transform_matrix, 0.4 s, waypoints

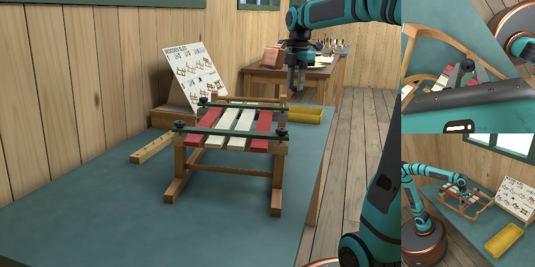R 298 -427 244, 0 1 -100, -79 61 0, 30. Camera 275 813 482, 27 -91 -33, -96 -28 0
matrix: -0.607 -0.795 0.001 0.298 -0.795 0.607 0.007 -0.427 -0.006 0.003 -1.000 0.244; gripper: 0.030

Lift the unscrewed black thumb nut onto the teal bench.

matrix: -1.000 -0.028 -0.001 0.280 -0.028 1.000 0.003 -0.452 0.001 0.003 -1.000 0.241; gripper: 0.000
